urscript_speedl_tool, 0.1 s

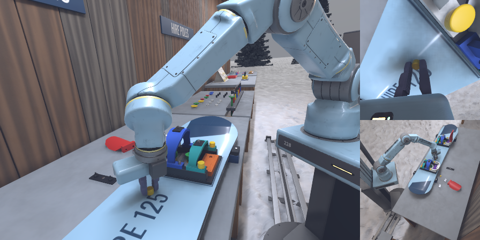R -83 267 356, -10 99 14, 85 1 52, 15. Base. Camera 325, -2 30 95, 100 7 0

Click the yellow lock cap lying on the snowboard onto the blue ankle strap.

speedl(in_tool([0.009, -0.003, -0.063, 0.00, 0.00, 0.00]), a=5)
rq_move(222)
set_base([0.000, 0.000, 0.00])
